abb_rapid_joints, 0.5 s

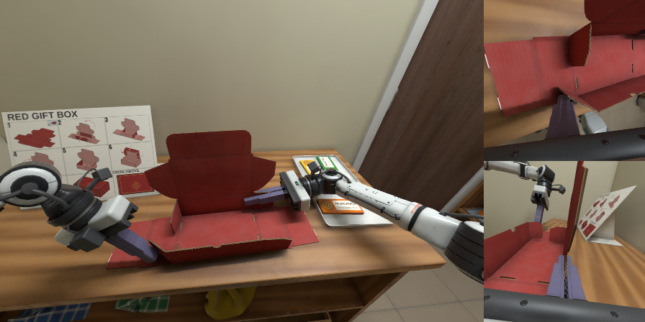R joints 55 42 -69 68 -27 65 -99, 528 -83 45, 0 99 -17, 100 0 -1, 2. L joints 103 61 -110 115 -70 61 -133, 401 169 33, -2 -42 -91, 0 -91 42, 0. Torso joints 285. Base. Camera 157 -12 452, 81 -11 -57, -14 -99 0
T_ROB_R: MoveAbsJ [55.5,42.4,-68.8,68.3,-27.2,65.1,-98.5], vmax, fine, tool0;
T_ROB_R: g_MoveTo 2.5;
T_ROB_L: MoveAbsJ [102.9,60.9,-109.8,115.5,-70.1,61.0,-133.3], vmax, fine, tool0;
T_ROB_L: g_MoveTo 0.0;
Set_torso [285.0];
Set_base [0.0,0.0,0.0];

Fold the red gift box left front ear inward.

T_ROB_R: MoveAbsJ [55.3,42.1,-68.8,67.6,-27.3,65.8,-99.1], vmax, fine, tool0;
T_ROB_R: g_MoveTo 0.3;
T_ROB_L: MoveAbsJ [101.9,45.1,-108.4,106.4,-68.8,61.7,-126.7], vmax, fine, tool0;
Set_base [0.1,0.0,0.0];
